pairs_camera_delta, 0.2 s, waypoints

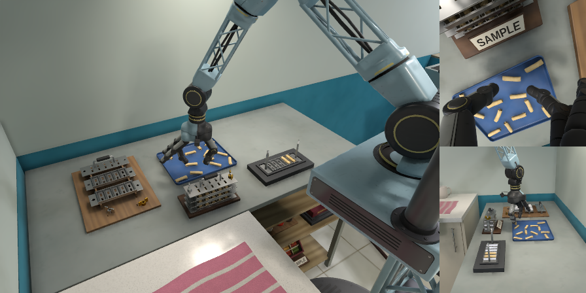R -93 51 1171, -7 83 56, -100 -4 -6, 56, tips 0 -40 176, 30 124 158, 0 39 178, -30 122 159. Base. Camera 1590, 1 -83 -56

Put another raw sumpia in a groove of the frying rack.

position x=-10 y=+8 z=+2 rotation rx=+0.0 ry=+0.1 rz=+2.2 grip=+1 thumb thumb_x=+0 thumb_y=-1 thumb_z=+0 index index_x=+0 index_y=+0 index_z=-1 middle middle_x=+0 middle_y=+0 middle_z=+0 ring ring_x=+0 ring_y=+3 ring_z=-2 | base forward=+0 left=+0 turn_left=+0.0
